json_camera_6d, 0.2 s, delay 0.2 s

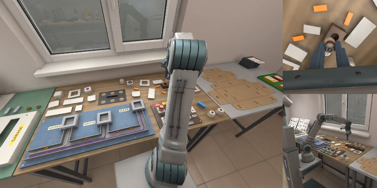R 193 -125 758, 0 71 70, -76 -46 46, 19. Base. Camera 550, 0 -71 -70
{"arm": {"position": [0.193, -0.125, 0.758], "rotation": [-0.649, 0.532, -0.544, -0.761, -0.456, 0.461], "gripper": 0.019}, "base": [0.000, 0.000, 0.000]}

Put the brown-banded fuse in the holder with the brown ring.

{"arm": {"position": [0.216, -0.074, 0.682], "rotation": [-0.649, 0.530, -0.546, -0.761, -0.455, 0.462], "gripper": 0.000}, "base": [0.000, 0.000, 0.000]}
